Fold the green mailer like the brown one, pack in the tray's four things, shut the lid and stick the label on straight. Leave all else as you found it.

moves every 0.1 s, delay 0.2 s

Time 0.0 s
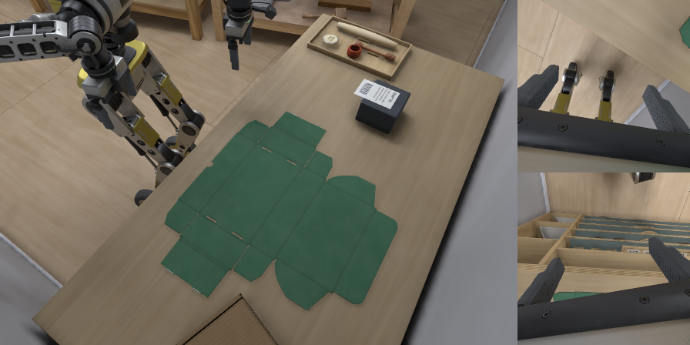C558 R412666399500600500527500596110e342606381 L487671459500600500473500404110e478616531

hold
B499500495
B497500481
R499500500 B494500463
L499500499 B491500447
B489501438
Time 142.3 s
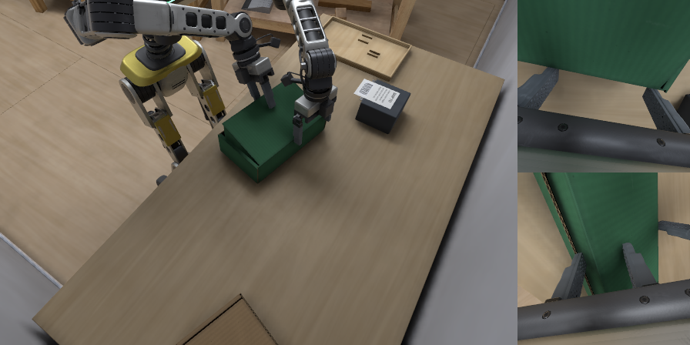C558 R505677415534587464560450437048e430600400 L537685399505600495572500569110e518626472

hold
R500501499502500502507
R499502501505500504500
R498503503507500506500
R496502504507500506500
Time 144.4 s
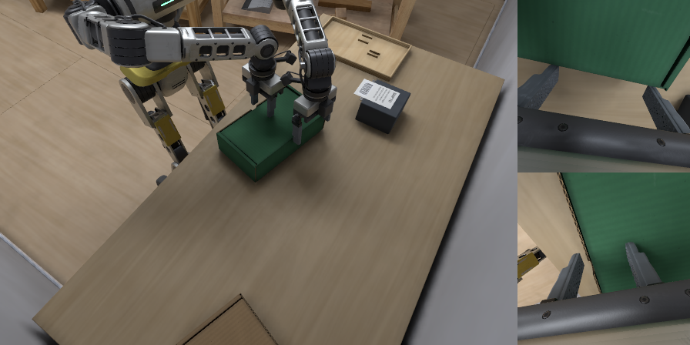C558 R503684417501600499568499427055e435614396 L537685399505600495572500569110e518626472

L516483504500503500460
L524475508499508498460
L529472513498515495479
L532473518497520492500
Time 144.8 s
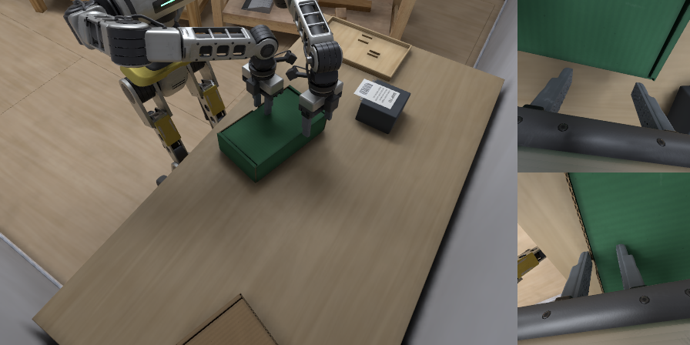C558 R503684417501600499569499427033e435614396 L540682400505600495574500568077e517625472

L531476521497524490500
L529481523498524487500e521479538
R500503500 L525487524498523485500e519480541
R500493499 L520493526499521482500
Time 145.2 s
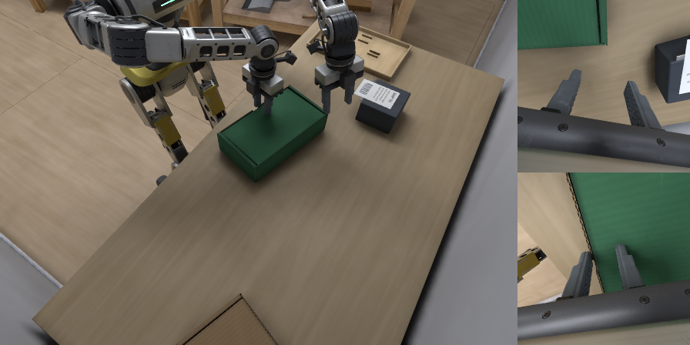C558 R503684417501600500569499427032e435614396 L554669408515598487591491541056e525618483

R499481498500502501500 L516498528500519480500
R497471490500511500500 L511502529501517479500
R495472483500521500500 L508506529501516478500
R494480477500527500500 L506508529502516477500
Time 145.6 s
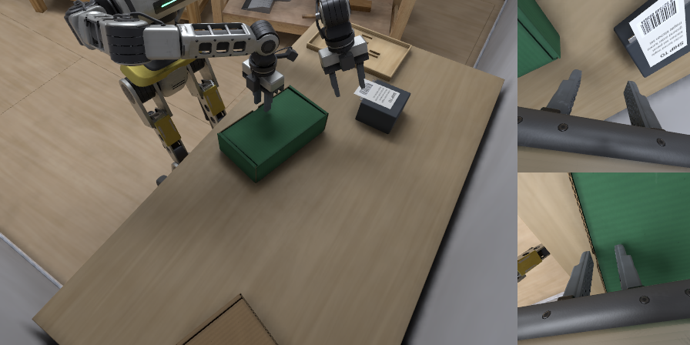C558 R502679417500600500567500425029e435613397 L562666420536591479593466513056e532610501

R493489476500528500500e489490496 L505508529502515477500e508501535
R493493476500528500500e489491496 L505508529501515477500e511513537
R493495476500529500500 L505508528501515476500e512522538
R493495476500529500500 L505507527501515476500e509523537
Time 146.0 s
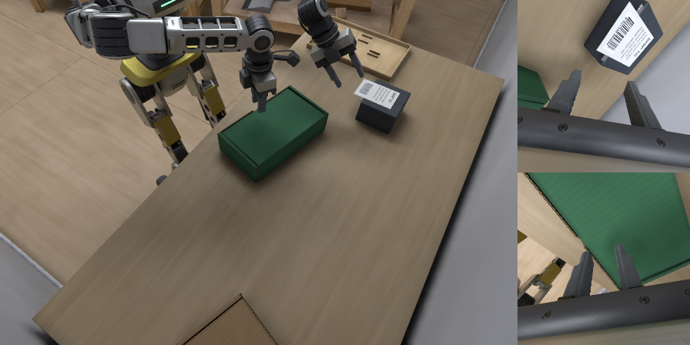C558 R500671407500600500533500406029e430608395 L565669432559575469577436492056e536608516

R493494476500528500500 L505505525501514478500e507526538
R493494476500528500500 L503504520501512482500e504523532
R494494477500529500500 L502503514500508487500e502519524
R493494476500529500500 L501501507500504493500
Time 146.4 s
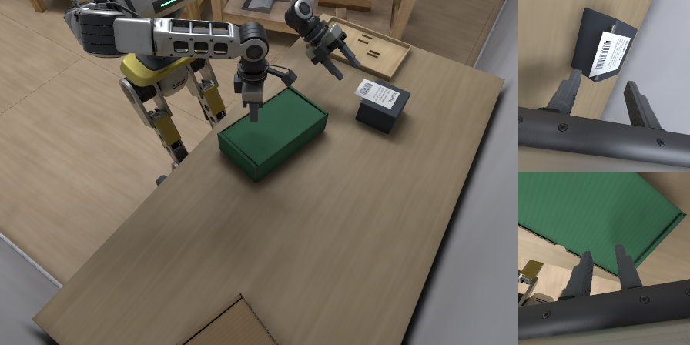C558 R497668397500600500491500400029e426605393 L567672444572554456549416477056e540618533

R493494476500529500500
R493495476500528500500
R494495478500527500500
R494496482500522500500
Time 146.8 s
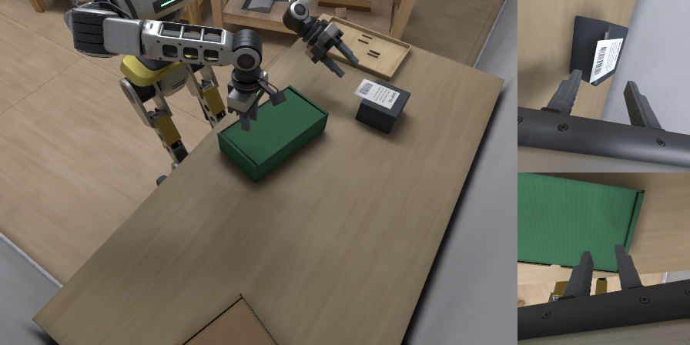C558 R494666387501600500450501413029e422604392 L567673446574547452539412475056e540623539

R496497488500515500500
R498498493499508501500
hold
hold
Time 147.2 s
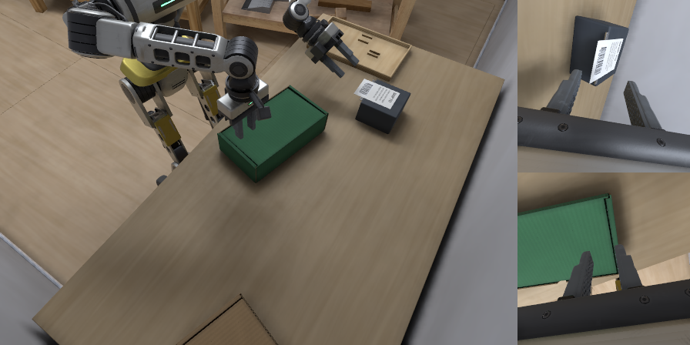C558 R492664380501600500428501431029e421604391 L567673446574547452540412475056e540623539

hold
L506504496
L512508492
L517512489
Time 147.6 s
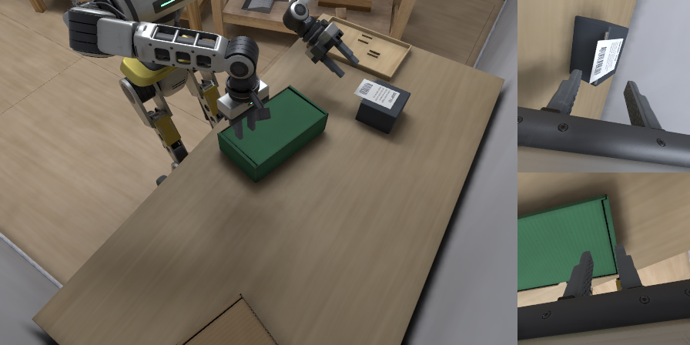C558 R492664380500600500427500432029e421604392 L567673446574547452540412475056e540623539

L518512488
L516510489
L513507492
L510506494
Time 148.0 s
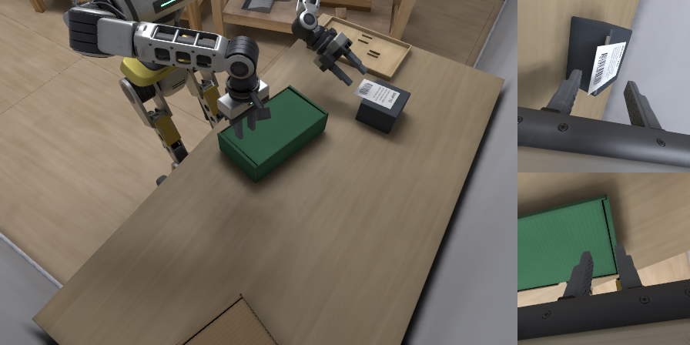C558 R492664380500600500427500431029e421604392 L573677442574547453540412475056e541625535

L508505495
L504503497
hold
L500500500
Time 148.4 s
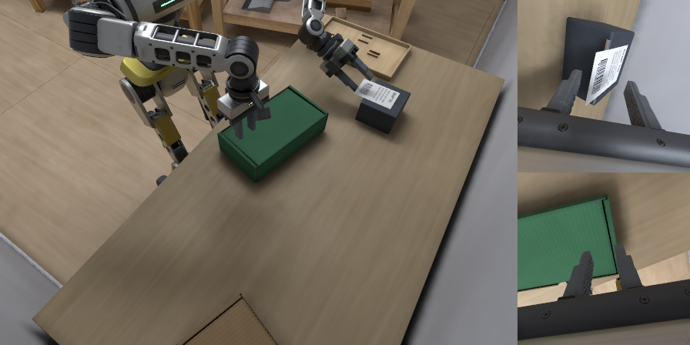C558 R492664380500600500427500431029e421604392 L579680439574547453540412475056e542626532

hold
L500500500500500500460
L500500500500500500460
L500500500500500500460
L503498499499500499481
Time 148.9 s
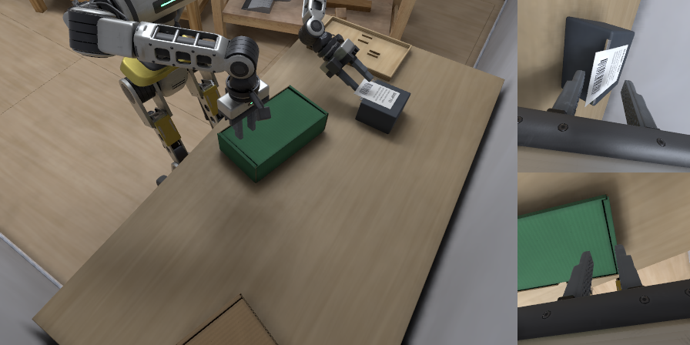C558 R492664380500600500427500431029e421604392 L579680439574547452540412475048e542626532

L502502499500500500500
L501502499
hold
hold
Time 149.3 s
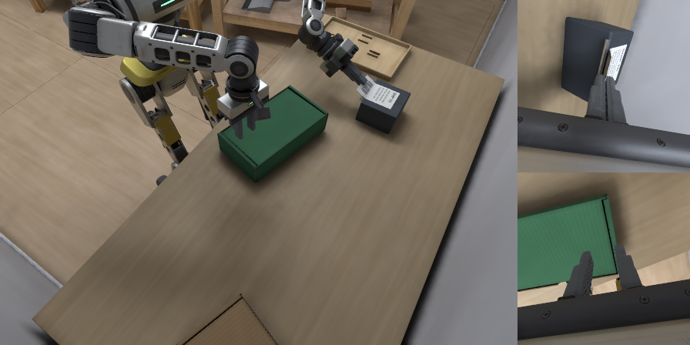C558 R492664380500600500427500431029e421604392 L578680439575547452539412475000e542626532

L502496498
L504489497e498490499
L506482496e498489499
L506480496
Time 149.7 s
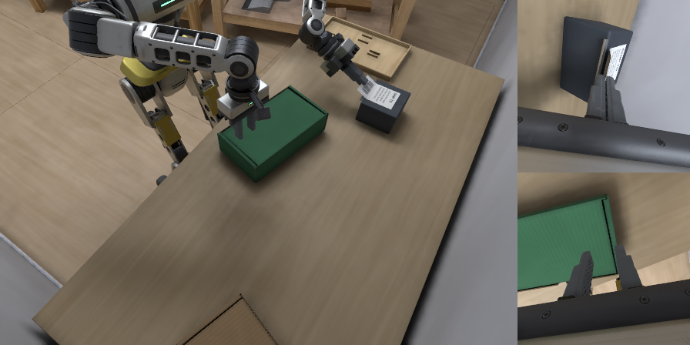C558 R492664380500600500427500431029e421604392 L579678439574547452539412475000e542626532

L507479496
L507477495
L503474497
L497470501
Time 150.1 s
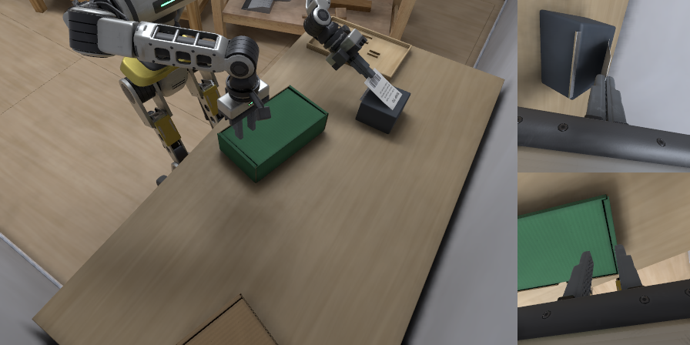C558 R492664380500600500427500431029e421604392 L582670437574547452539412475000e541622532

L486469504e495485508
L474471503500501500500e495485507
L460481493500503500500e496486496
L450490483500504500500e497487483
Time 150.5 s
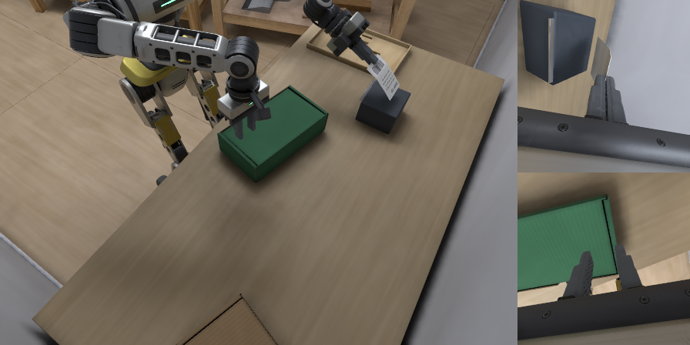C558 R492664380500600500427500431029e421604392 L578657437574547452539412475000e539617534

L445497477500505500500e496487473
L444498476500505500500
L444498477500505500500
L443498476500506500500
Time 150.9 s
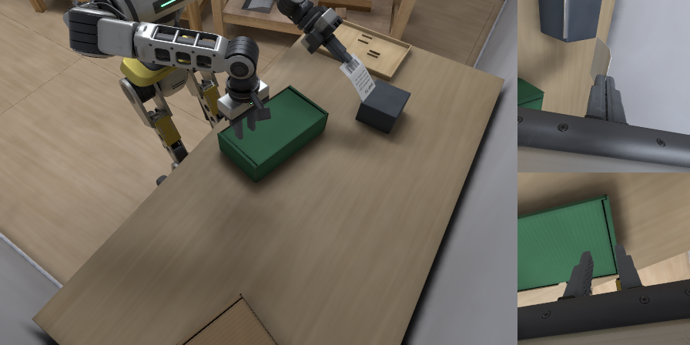C558 R492664380500600500427500431029e421604392 L557653430571547447538412472000e538611528

L443499476500506500500e488487460
L444499476500505500500e484487458
L444498477500505500500e481489458
L445500477500505500500e480493459
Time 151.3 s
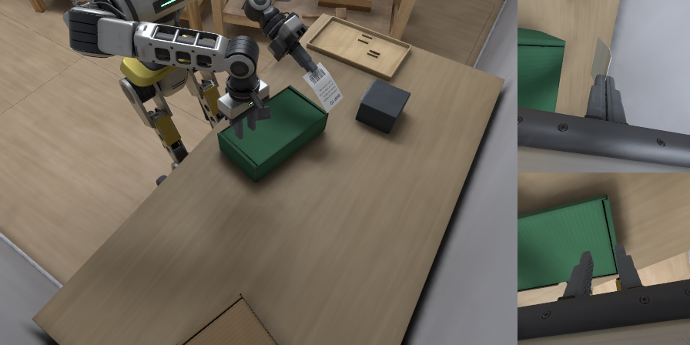C558 R492664380500600500427500431029e421604392 L533652420567547442535412469000e534606512

L452508479500505500500e480499460
L461518482500504500500e483505464
L477524488500503500500
L490524493
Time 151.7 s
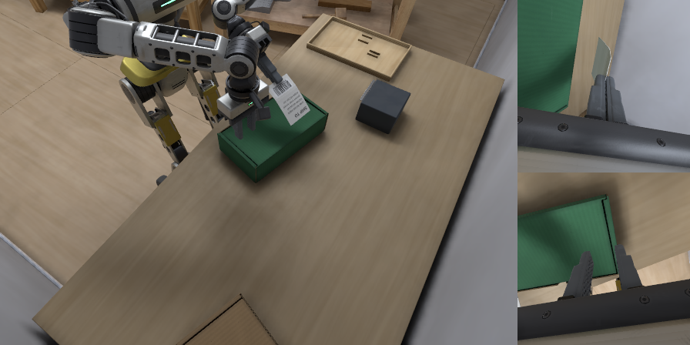C558 R492664380500600500427500431029e421604392 L513653411563547438533411467000e526603494

L498515498
hold
hold
L501500500
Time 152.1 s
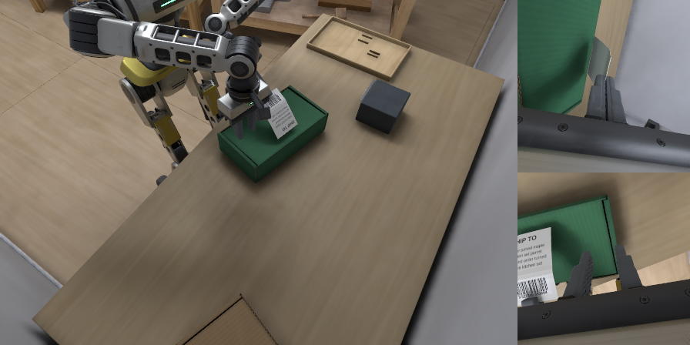C558 R492664380500600500427500431029e421604392 L507662408561546436532411466000e523607486

hold
hold
L500502499
L500505499
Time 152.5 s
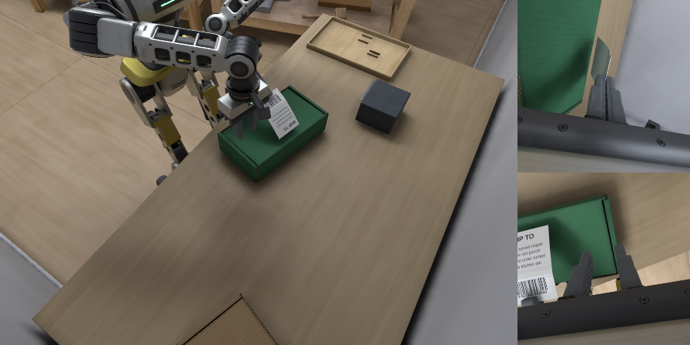C558 R492664380500600500427500431029e421604392 L507662408561546436532411466000e523607486

L500507498
L501507499
L500506499
L500506500
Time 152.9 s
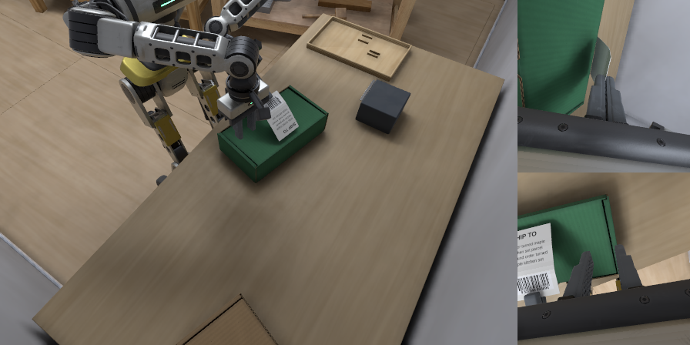C558 R492664380500600500427500431029e421604392 L507664407561546436532411466000e523609485

L499507500
L499508501
L498507501
R502501501 L498506502
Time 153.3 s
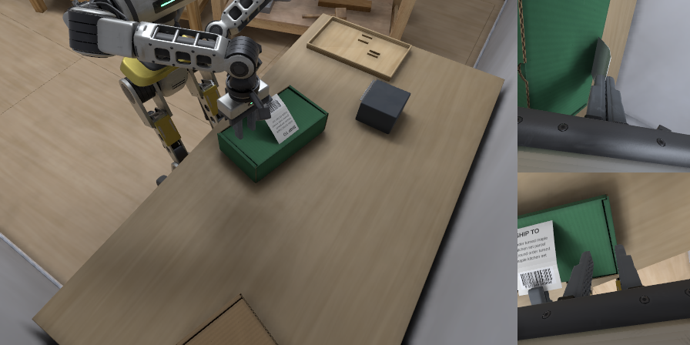C558 R492664380500600500427500431029e421604392 L507667407561546436532411466000e523610484

R509503508500500499500 L498506502
R518507516 L499507502
R529511526499499499500 L499507502
R537516533498499499500 L498507502
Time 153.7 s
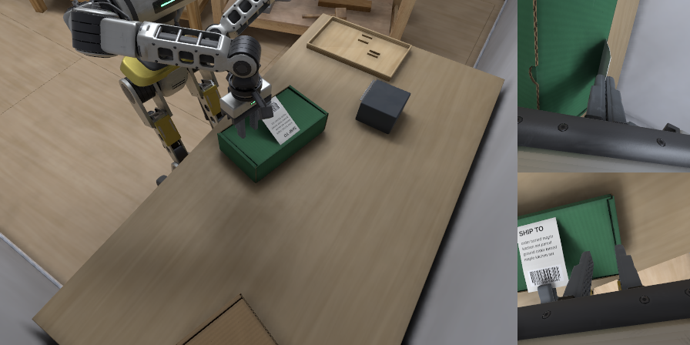C558 R495665382501600500427500431029e422604392 L506670408561546436532411466000e523612483

R535519535 L498507502
R528523532500500499500 L499507501
R517525526501500500500 L499506501
R508525519502500501500e512509508 L498506502
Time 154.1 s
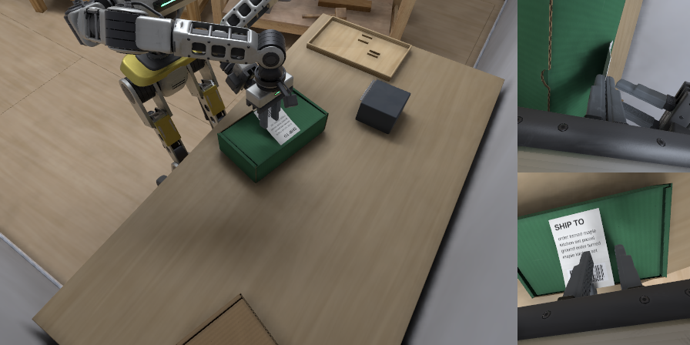C558 R508672396501600498428500431029e435608399 L505673409561546436532411466000e523613482

R501522510 L498506502
R501517503 L498505501
R505514496499500499500 L498501500499500500500
R511510490497500497500 L497500500
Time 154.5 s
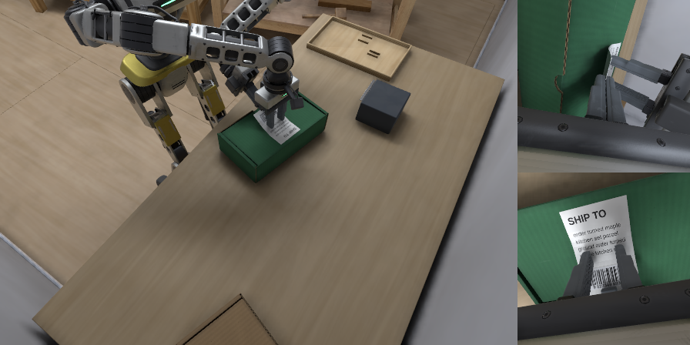C558 R512680402501600499428500431030e440612403 L505676410561547437533412466000e523615481

R513508485496500496500 L497500501
R514507483496500496500 L496501502
R515506482495500495500 L496501503
R513505484496499496500 L497503503
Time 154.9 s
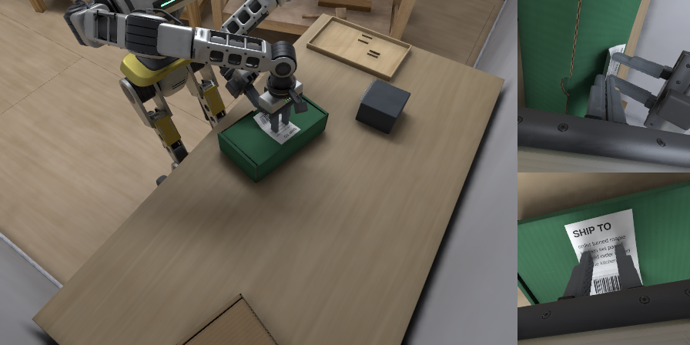C558 R515682400503600497428500431029e442614404 L505678410561548437533412466000e523617480

R508505489497499497500
hold
R502505496
hold
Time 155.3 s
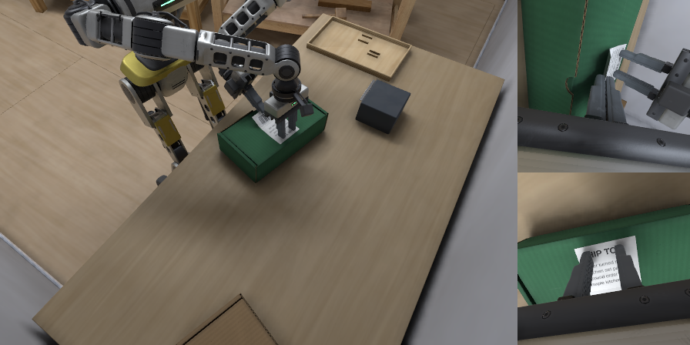C558 R519682395507599493428500431029e444617405 L504679410562546436532411467000e523618480

hold
L501501500
hold
hold
hold
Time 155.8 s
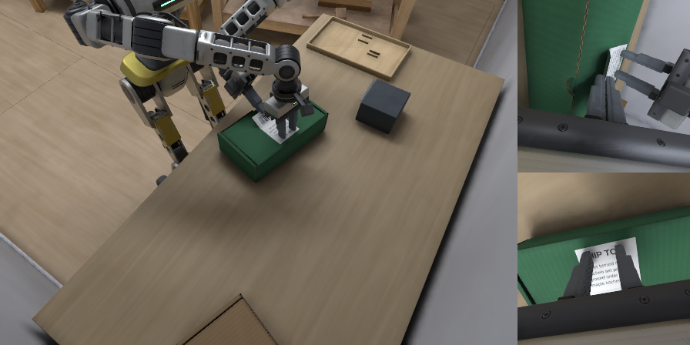C558 R520682395508599492428500431029e445617405 L504679410562547436532411467000e523618480

hold
hold
hold
hold
L501501499500500500512
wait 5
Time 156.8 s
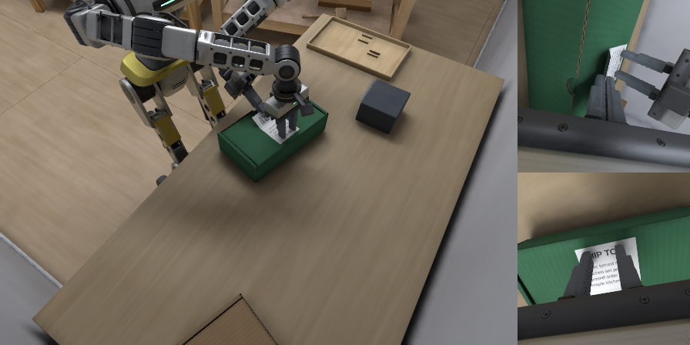C558 R520682395508599492428500431029e445617405 L504679410562546436532411467000e523618479

L500500500
L498498502
L494494506
L489490511
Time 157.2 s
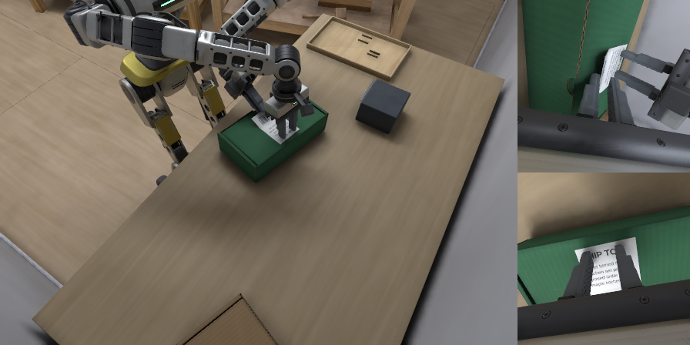C558 R520682395508599492428500431029e445617405 L504679410562546436532411467012e523618480

L487489513
R500500498500500500500 L493487519503500503500
R499492499 L503483527507500506500
R494489505501500501500 L516479533510500509500
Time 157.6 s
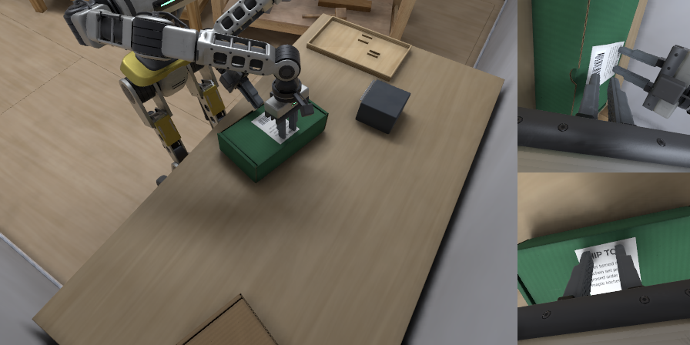C558 R520682395508599492428500431029e445617405 L500676414561546436532411467012e522616480

R486491514503500502500 L526477537513500511500
R482496518504500504500 L532477537514500513500
R481499519504500504500 L535478536514500514500e519492573
R484503518504500503500 L536480535514501513500
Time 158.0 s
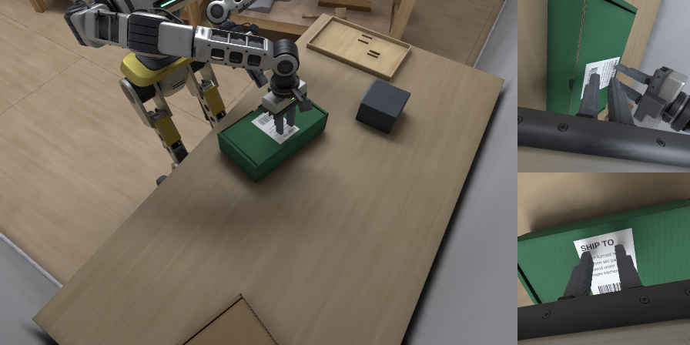C558 R518680396507600493428500431029e442614404 L504669426556559442541419457012e531609498

R487506514503500503500 L537481533513502511500
R492510508502500502500 L533485527511502509500
R497512503 L526490519509501506500
R499510500 L516495511506501503500
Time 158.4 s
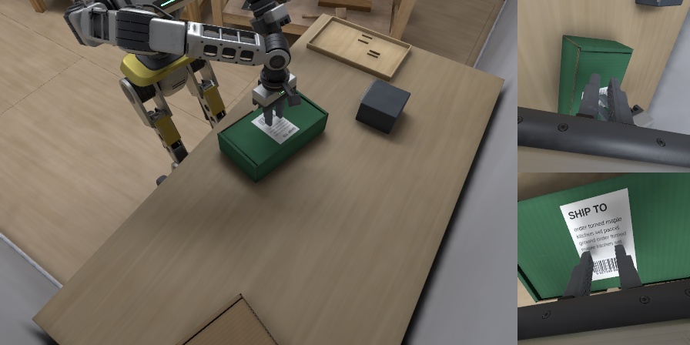C558 R510680404501600499428500431029e439611402 L520658443540581457555441441012e537608527

hold
R500499500 L502500501
R499492500
R495488504
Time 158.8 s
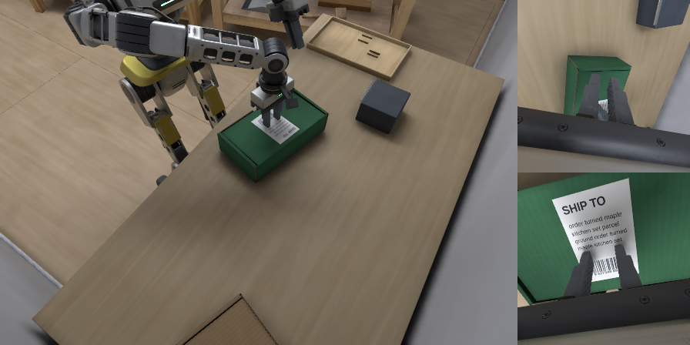C558 R509683405501600500428500431029e439611401 L528655448534587464557450435012e537611535

R489490511
R487498514
R489505512
R493510508
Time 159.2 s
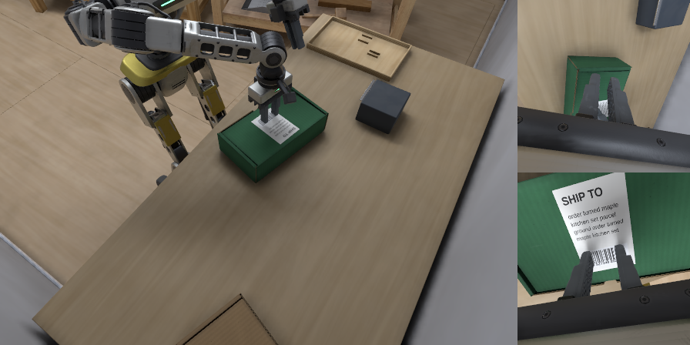C558 R507680407501600500428500431029e436608401 L528655448535587464557450435012e537610535

R497512504
R499509501
R500505500
hold
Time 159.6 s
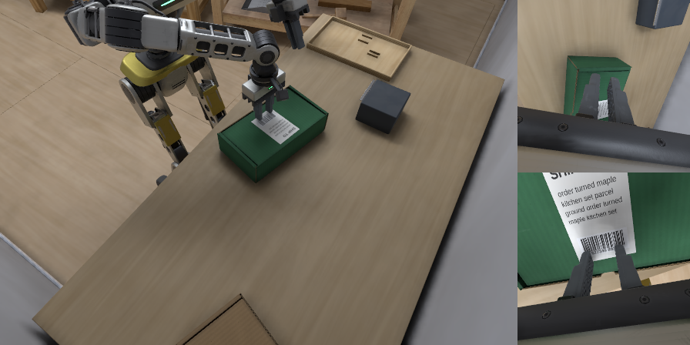C558 R504682411501600500428500431029e435608400 L528655448535586464557450435012e537610535

hold
R500492500500500501530 L500501500500500500540
R500481499 L500501500500500500540
R497469496501499500500 L500500500500500500537
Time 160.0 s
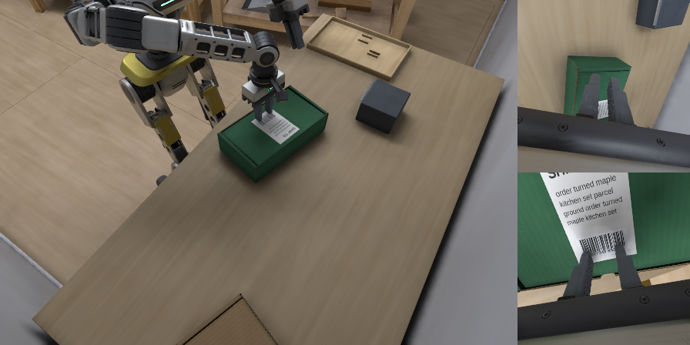C558 R503683411501600500428500431029e435608400 L528655448535586464557450435012e537610535

R492464491
R483464479500498500500
R475467469500496500500e470484489
R471468464500495500500
